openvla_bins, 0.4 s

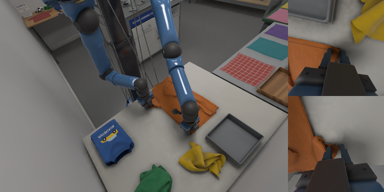R 28 68 931, 20 58 79, -76 60 -24, 30. L 261 198 796, 24 62 75, -77 60 -24, 32. Base. Camera 796, -16 -61 -78

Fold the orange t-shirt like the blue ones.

128 129 130 128 128 128 68 129 128 128 128 128 128 71 128 128 128
